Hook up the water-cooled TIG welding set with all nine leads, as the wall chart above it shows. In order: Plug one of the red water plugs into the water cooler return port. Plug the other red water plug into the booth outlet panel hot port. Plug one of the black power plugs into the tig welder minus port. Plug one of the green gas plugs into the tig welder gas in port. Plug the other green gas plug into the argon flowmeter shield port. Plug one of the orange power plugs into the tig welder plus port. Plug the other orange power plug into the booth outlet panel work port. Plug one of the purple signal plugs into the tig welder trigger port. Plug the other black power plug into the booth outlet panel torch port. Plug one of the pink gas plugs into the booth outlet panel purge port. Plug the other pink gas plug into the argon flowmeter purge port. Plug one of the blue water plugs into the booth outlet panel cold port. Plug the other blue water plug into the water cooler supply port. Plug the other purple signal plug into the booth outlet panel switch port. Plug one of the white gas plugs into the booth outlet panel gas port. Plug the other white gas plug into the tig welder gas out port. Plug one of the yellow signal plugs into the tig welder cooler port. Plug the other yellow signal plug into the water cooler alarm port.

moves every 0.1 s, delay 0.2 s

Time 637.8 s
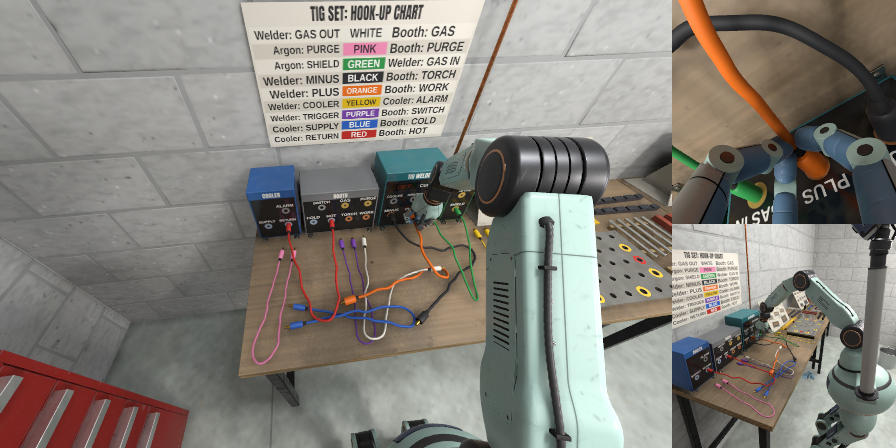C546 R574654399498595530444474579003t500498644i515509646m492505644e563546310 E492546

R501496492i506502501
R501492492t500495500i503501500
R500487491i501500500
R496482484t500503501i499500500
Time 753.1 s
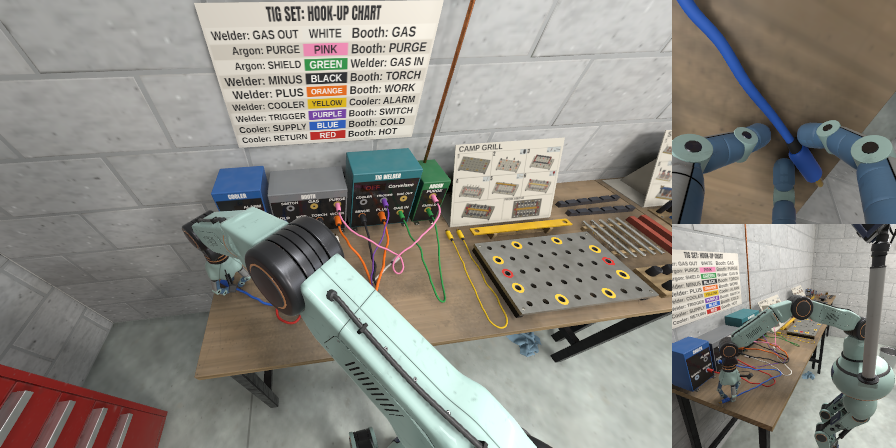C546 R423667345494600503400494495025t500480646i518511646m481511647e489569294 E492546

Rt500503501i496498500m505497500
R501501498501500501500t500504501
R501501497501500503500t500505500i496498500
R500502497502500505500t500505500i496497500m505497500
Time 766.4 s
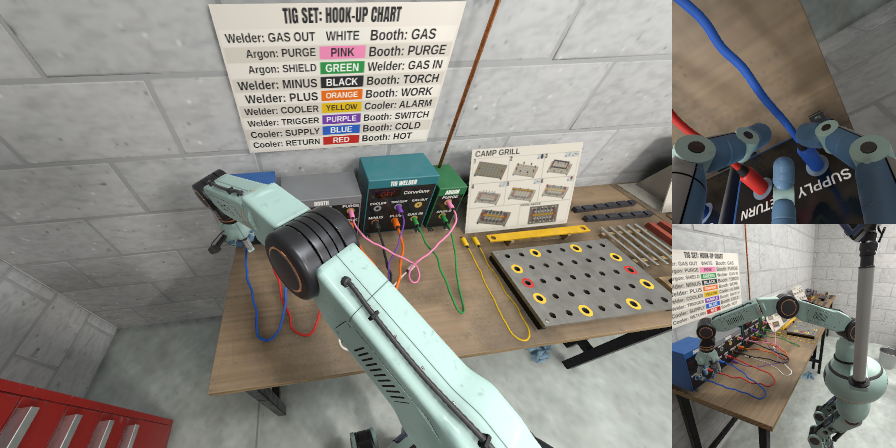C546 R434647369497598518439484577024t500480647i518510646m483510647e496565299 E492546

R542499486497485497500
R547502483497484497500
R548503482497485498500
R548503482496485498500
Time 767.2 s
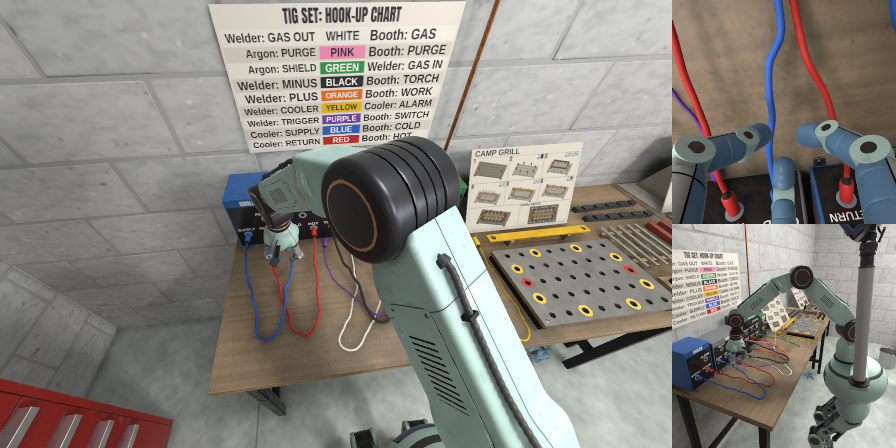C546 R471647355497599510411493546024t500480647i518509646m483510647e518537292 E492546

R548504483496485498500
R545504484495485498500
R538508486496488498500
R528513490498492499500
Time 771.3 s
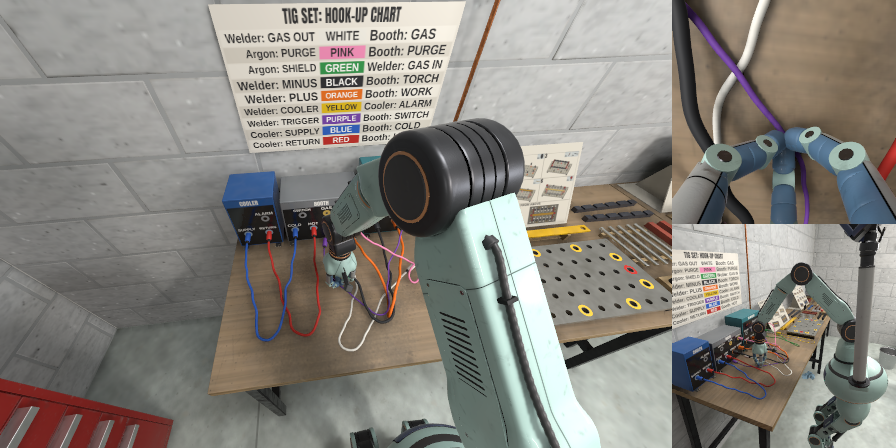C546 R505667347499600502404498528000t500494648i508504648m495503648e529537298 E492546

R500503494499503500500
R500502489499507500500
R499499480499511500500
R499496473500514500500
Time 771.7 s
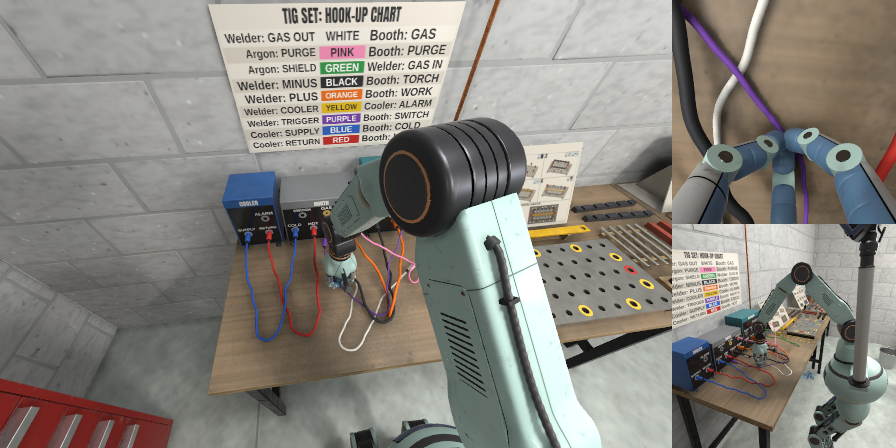C546 R505667345499600501405498533000t500494648i507503649m494503649e529536297 E492546

R499494471500516499500
R500494470499517499500
R501495467499517500500
R502495462500516500500
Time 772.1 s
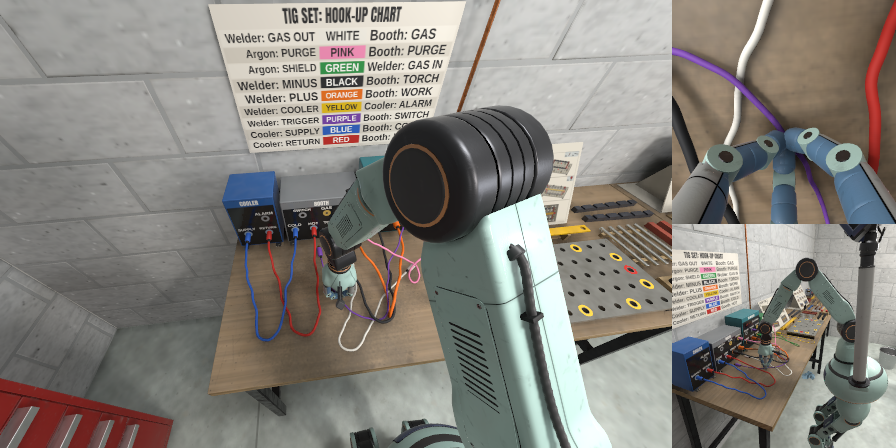C546 R505665333500600502416499554000t500494648i507504649m494503649e529530291 E492546

R503496457500516500500
R503497455500516500500
R503499464499512500500i484492490
R503499474499509500500
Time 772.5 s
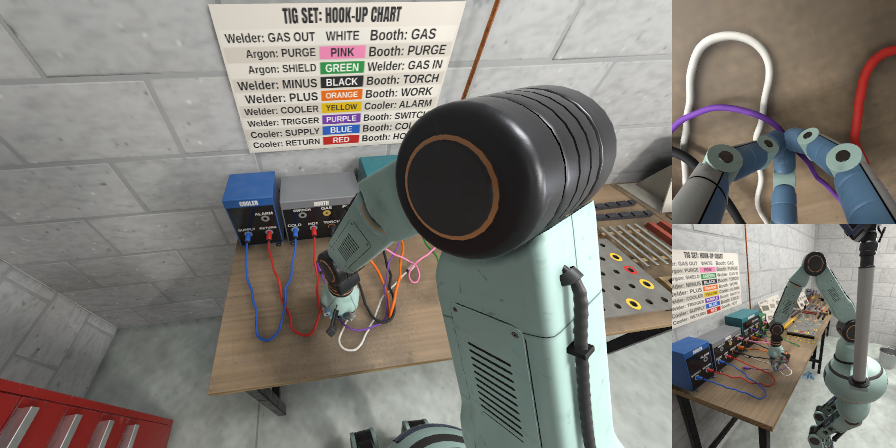C546 R506664315500600502431498572000t500494648i507503649m495504649e530524282 E492546

R502500483499506500500
R501500489499504500500
R500500494
R500500498
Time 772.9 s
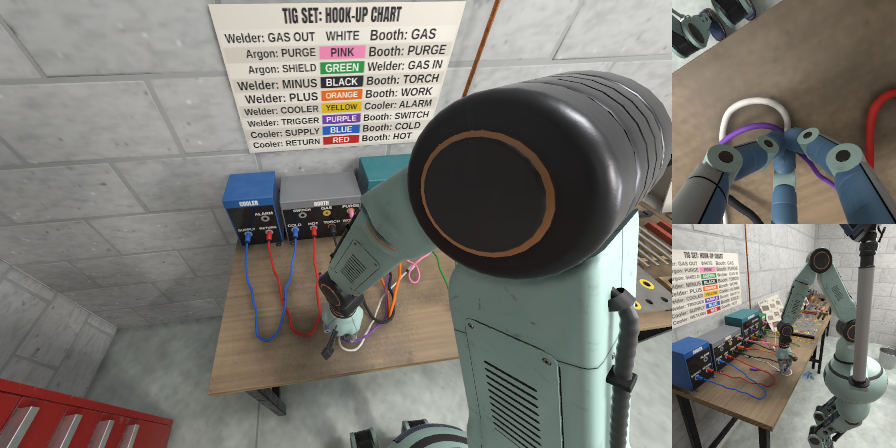C546 R507663306500600501439499579000t500494648i507503649m495504649e530522278 E492546

R500500500500500500500
hold
hold
R508500494
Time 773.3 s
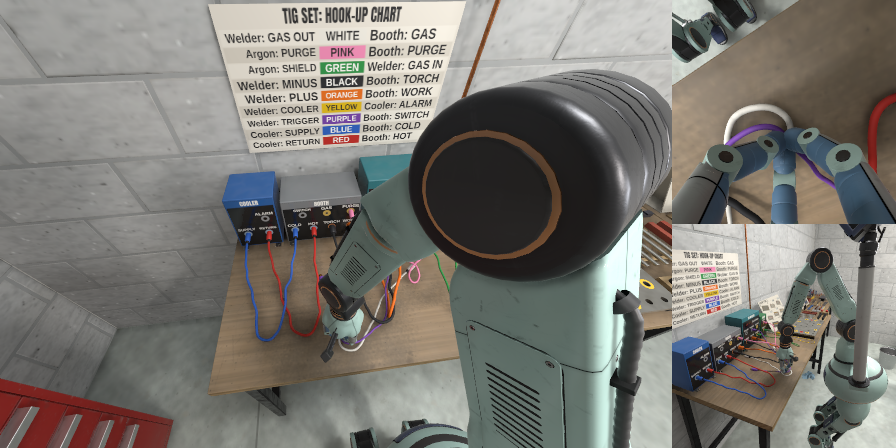C546 R507663306500600501439499579000t500494648i507503649m495504649e530522278 E492546

R516501489
R520500487
R519500488
R515500490
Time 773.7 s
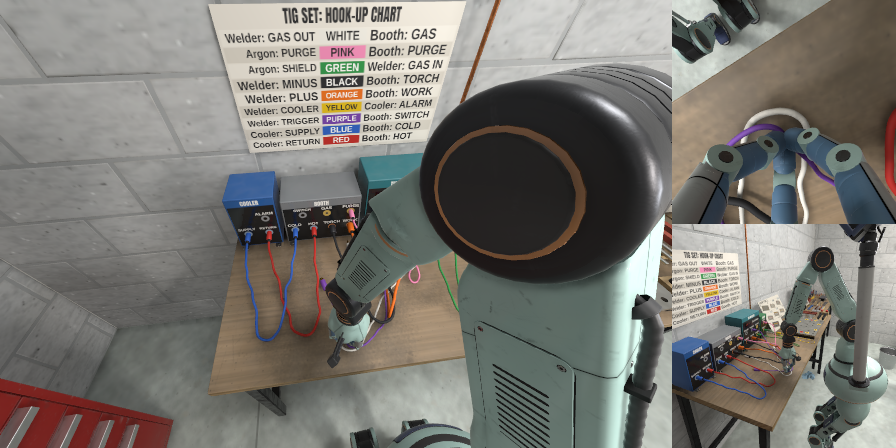C546 R512663302500600501439499579000t500495648i507503649m495504649e533521277 E492546

R510500494
R505500497
hold
hold
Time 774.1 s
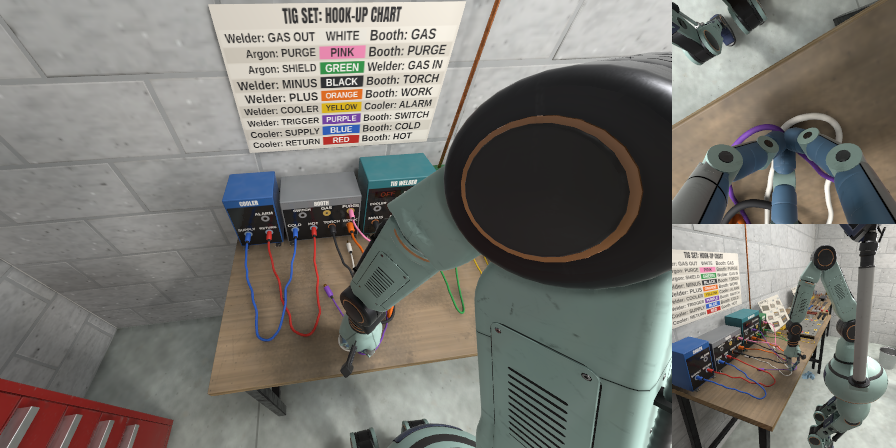C546 R517663299500600501439499579000t500495648i507503649m495504649e535519275 E492546

R500500500
Rt500513493i485492490
Rt500506496i491496493m510494493
Rt500494498i502502497m497501497
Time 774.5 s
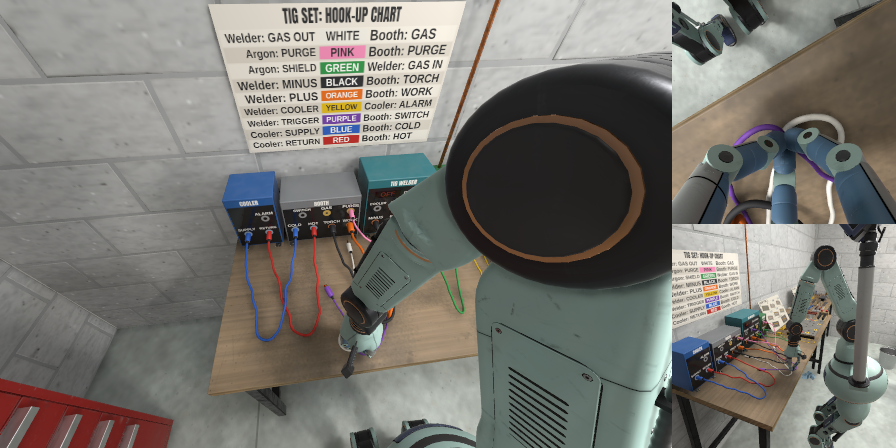C546 R517663299500600501439499579000t500495648i507503649m495504649e535519275 E492546

Rt500486499i509506498m488506498
Rt500484499i510507499m486507499
Rt500487500m489506500
Rt500495500
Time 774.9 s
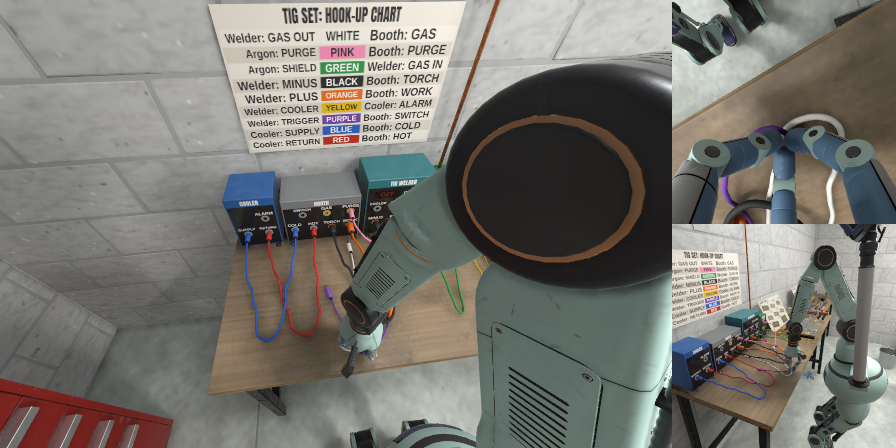C546 R517663299500600501439499579015t500483647i513507646m487507646e535519275 E492546

hold
Rt500501500
hold
hold
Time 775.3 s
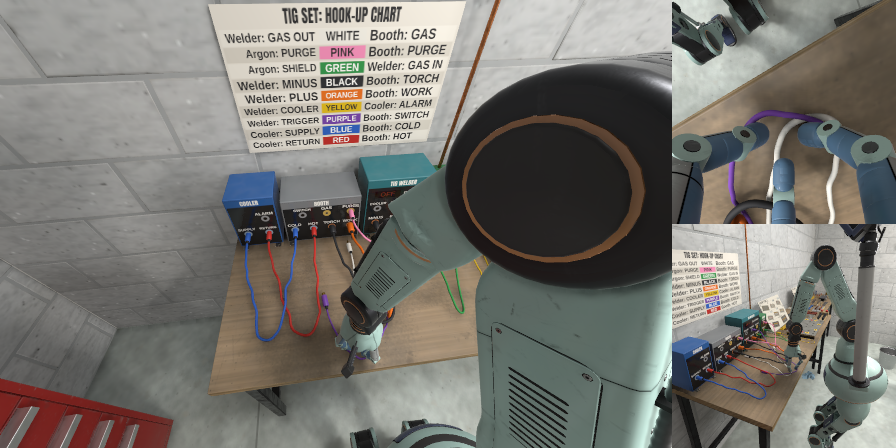C546 R517663299500600501439499579026t500479646i518511647m482511646e535519275 E492546

hold
R498500501
R495500503
R493499504
R492498505
R491497506
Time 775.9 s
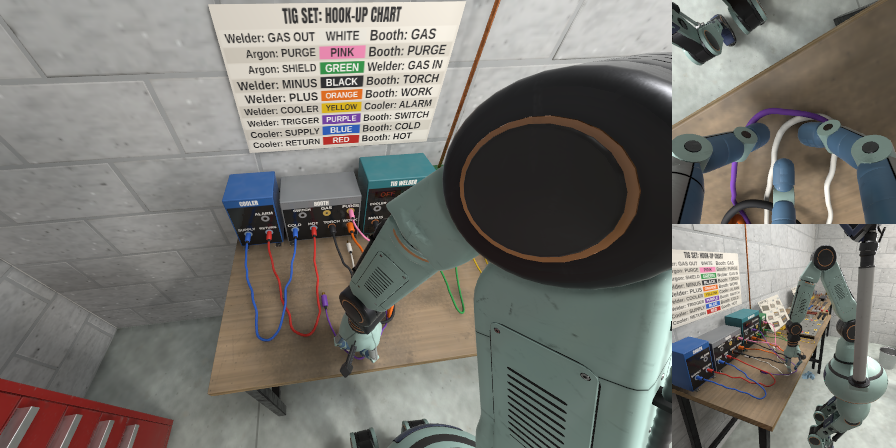C546 R515663300500600501439499579026t500479646i518511647m482511646e534520276 E492546

R493493504
R495488505
R492490514501496500500
R487493525500493500500
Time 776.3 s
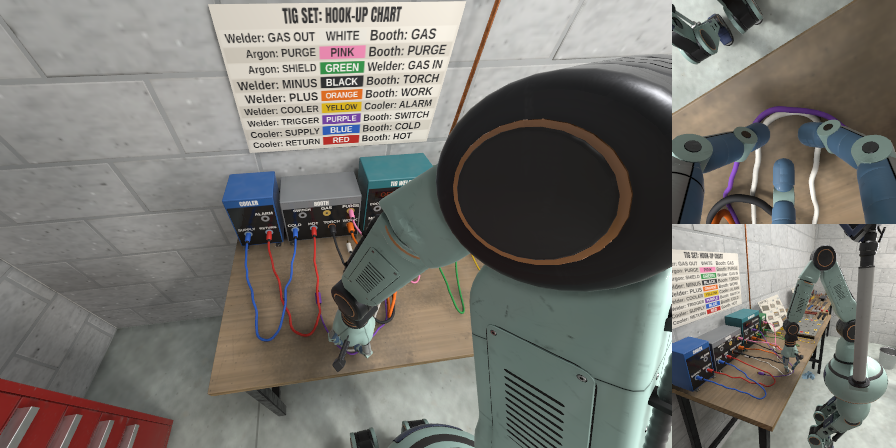C546 R512660302500600501439499579026t500479646i518511647m482511646e535519274 E492546

R482495535500490500500
R480496540500489500500
R479496541500488500500
R480496539500489501500
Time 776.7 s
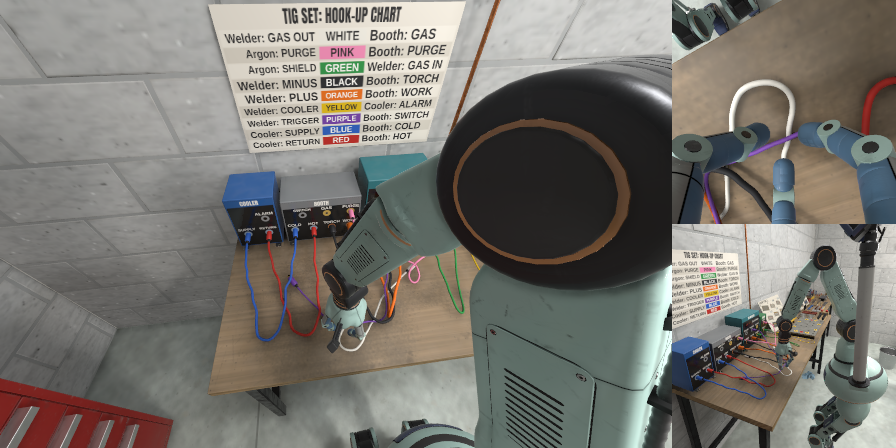C546 R506658314500600502430499571026t500479646i518511647m482511646e532522278 E492546

R483496534501491501500
R487497527501492500500
R490498518501494500500
R494499511
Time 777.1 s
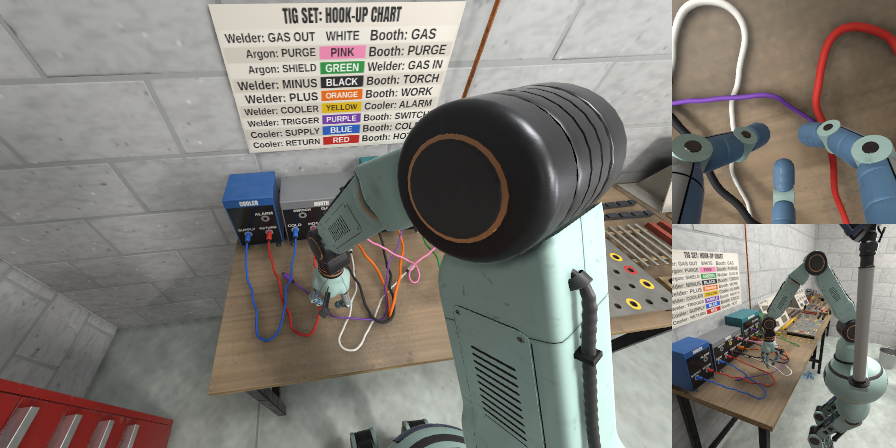C546 R498656331500600501419499559026t500479646i518511647m481511646e529526285 E492546

R497500505500499500500
hold
hold
hold
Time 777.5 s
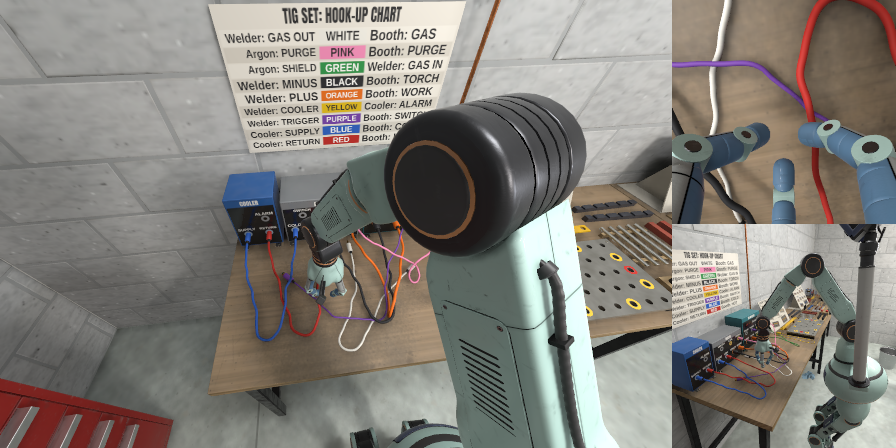C546 R496656334500600501417499556026t500479646i518511647m481511646e528528286 E492546

R493497503500497500500
R484494507500493500500
R473496512500488500500
R465498516500483500500
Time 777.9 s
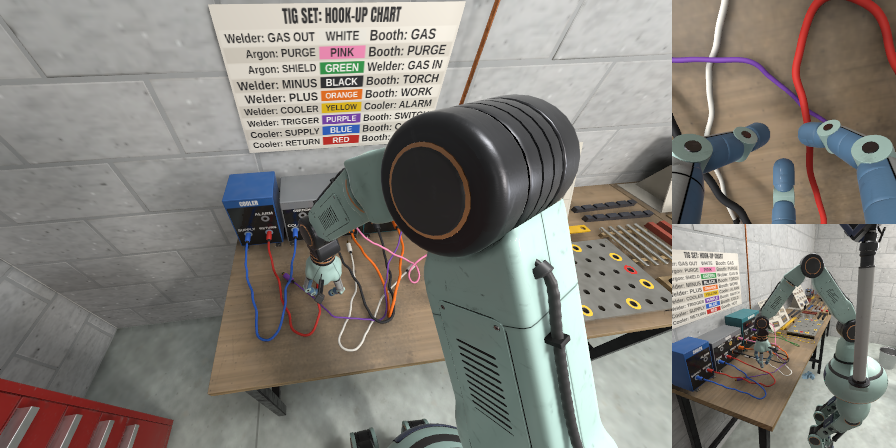C546 R493654335499600501415499552026t500479646i518511647m481511646e527528286 E492546

R460499518500481501500
R461499517500481501500
R468500514501485500500
R474500511501488500500
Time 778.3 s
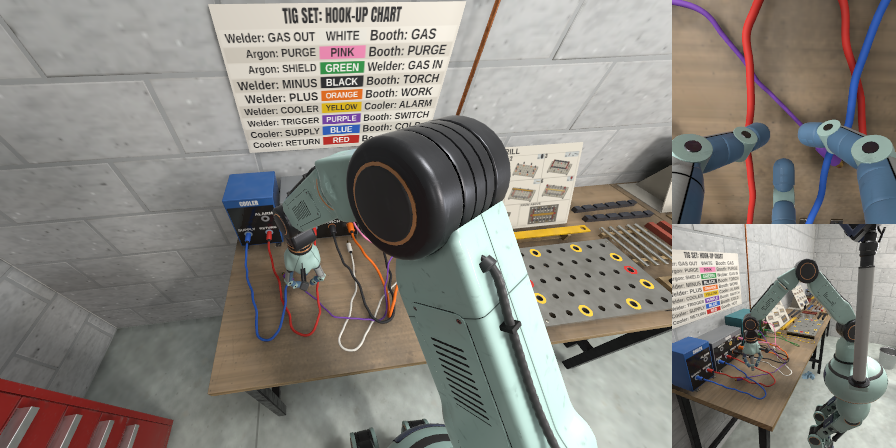C546 R477653342499600501404499528026t500479646i518511647m481511646e519535291 E492546

R482500508500492501500
R489500505500495501500
R495500502
hold
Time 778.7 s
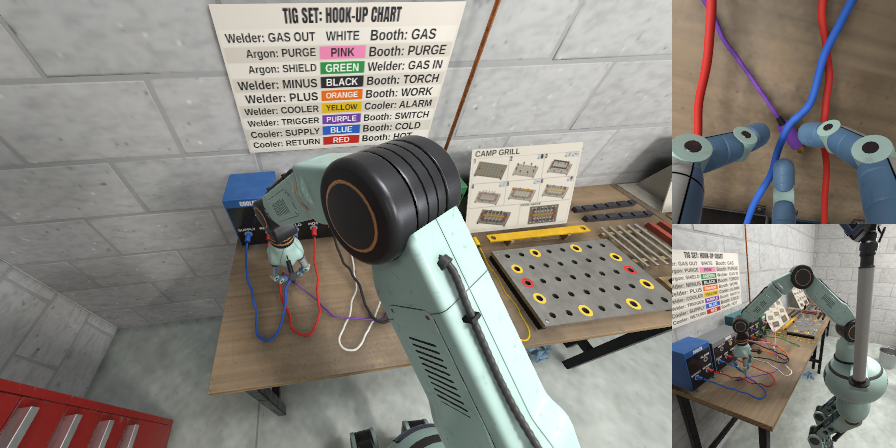C546 R468653346499600501401499515026t500479646i518511647m481511646e514540293 E492546

hold
hold
R510501500500499500500
R518505500
R518517500
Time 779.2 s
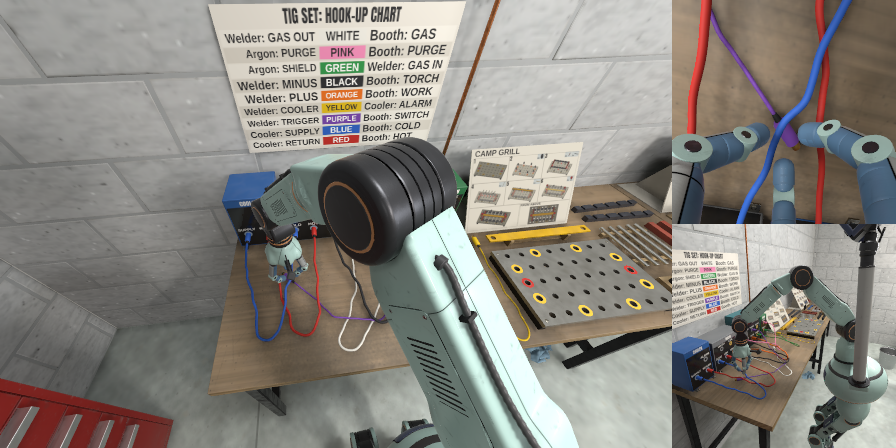C546 R468653346499600501401498514026t500479646i518511647m481511646e515539293 E492546

R513528500
R505528499
R500522500
R500514500
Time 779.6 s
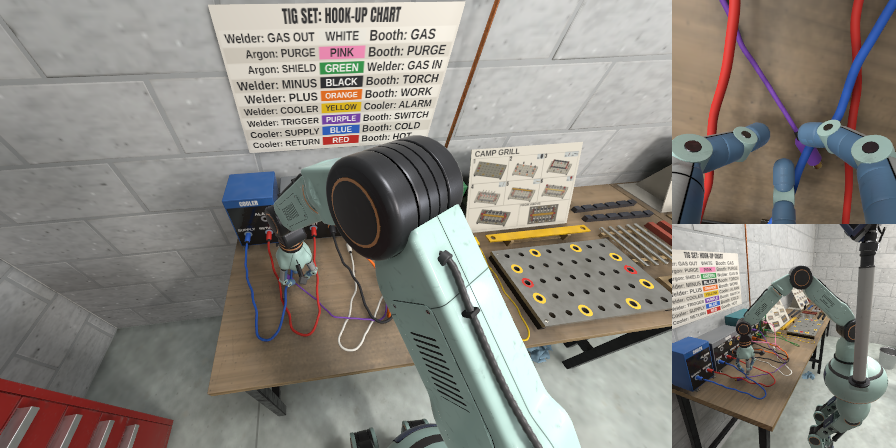C546 R475663346499600501401498514026t500479646i518511647m481511646e515542296 E492546

R499508500
R495503503
R491501505
R493500504
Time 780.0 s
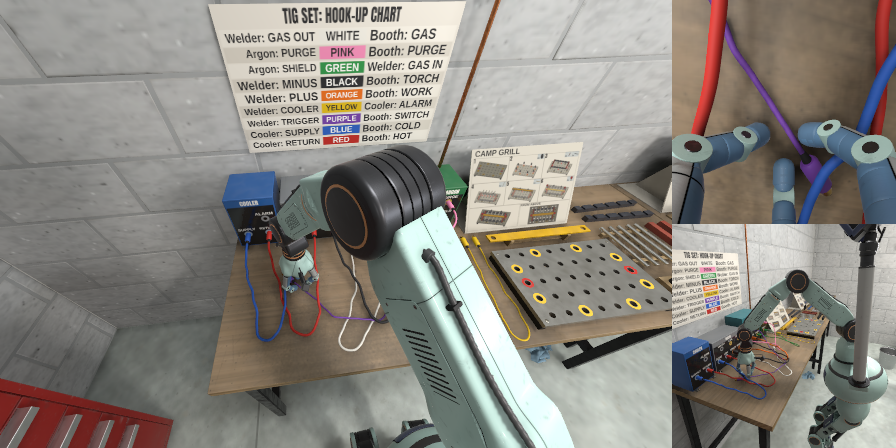C546 R474667347499600501401498514026t500479646i518511647m482511646e514545298 E492546

hold
Rm500500501
hold
Rt500505500i495497500m504498500
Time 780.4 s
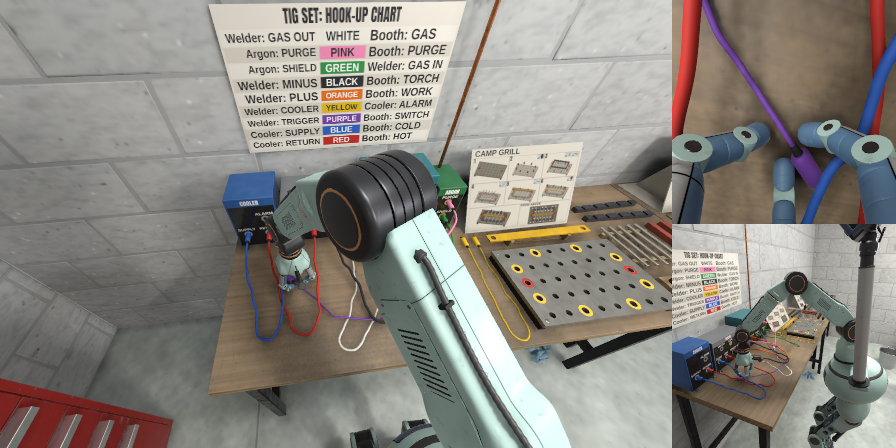C546 R472667348499600501401498514026t500479646i518511647m482510646e513546298 E492546

R500501499501500501500m505497500
R500501498502500502500m505497500
R500501498503500504500t500505500i495497500m505497500
R500501498503500505500i495497500m505497500
